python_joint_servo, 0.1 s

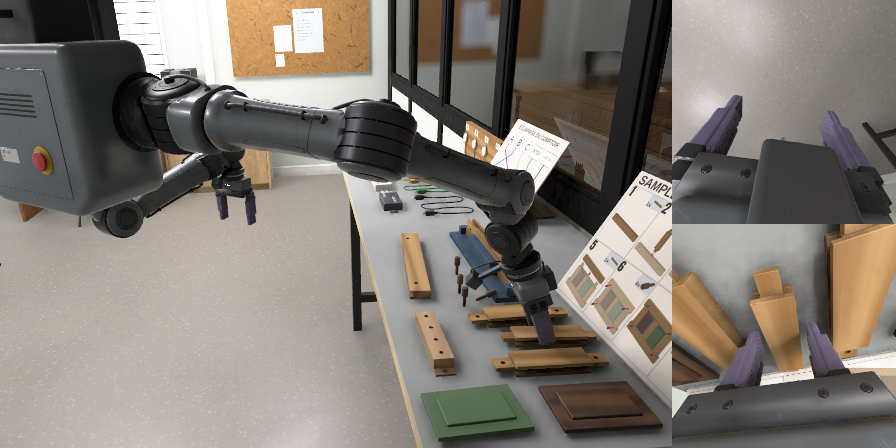R joints 105 93 -132 73 -49 -7 133, 328 -787 30, 16 -30 -94, 88 48 0, 50. L joints 23 -9 -9 87 -14 -111 25, 533 103 35, 0 0 -100, 0 -100 0, 94. Torso joints 417. Base. Camera -568 -884 578, 80 47 -37, 50 -87 -4
right.servo_j([1.829, 1.623, -2.300, 1.269, -0.860, -0.116, 2.321])
right.gripper.move(0.050)
left.servo_j([0.394, -0.165, -0.161, 1.519, -0.245, -1.946, 0.442])
left.gripper.move(0.094)
torso.move(0.417)
base.move(0.000, 0.000, 0.000)

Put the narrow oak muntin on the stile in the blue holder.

right.servo_j([1.807, 1.606, -2.321, 1.261, -0.823, -0.100, 2.340])
